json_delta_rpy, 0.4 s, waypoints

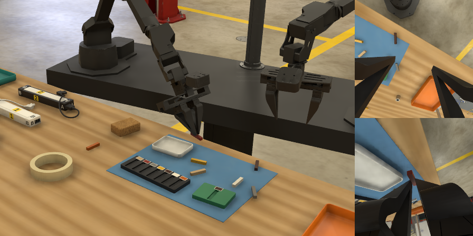R 379 36 43, 18 51 -84, -89 45 8, 7. L 426 287 156, 1 2 -100, -5 100 2, 66. Camera 1523 501 657, -82 -37 -43, -43 90 3

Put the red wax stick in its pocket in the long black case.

{"right": {"position": {"x": 55.8, "y": -13.3, "z": 5.3}, "rotation": {"roll": -5.4, "pitch": 4.6, "yaw": -24.3}, "grip": 0.03}, "left": {"position": {"x": 0.1, "y": 0.0, "z": 0.0}, "rotation": {"roll": 0.0, "pitch": -0.1, "yaw": 0.0}}}
